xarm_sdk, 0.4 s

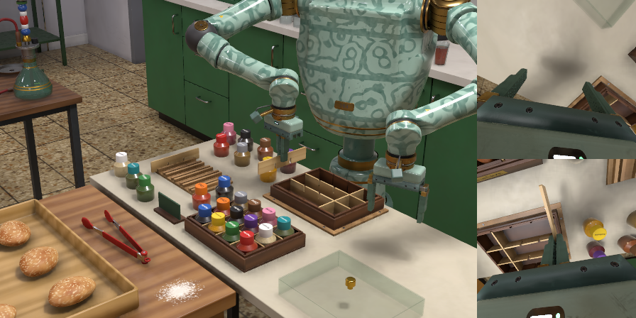R 334 -101 120, -1 0 -100, -37 -93 1, 3. L 484 276 119, 0 0 -100, 0 -100 0, 110. Base. Camera 1941 694 916, -79 -46 -41, -50 86 0
right.set_servo_cartesian([334.1, -101.2, 120.4, 179.6, 0.6, -21.7])
right.set_gripper_position(21)
left.set_servo_cartesian([484.1, 275.6, 119.3, -180.0, 0.1, 0.0])
left.set_gripper_position(850)
base.move(0.0, 0.0, 0.0)

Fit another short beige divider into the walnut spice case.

right.set_servo_cartesian([324.1, -5.1, 112.4, 179.9, 0.5, -21.6])
right.set_gripper_position(0)
left.set_servo_cartesian([483.9, 275.6, 119.3, -180.0, 0.0, 0.0])
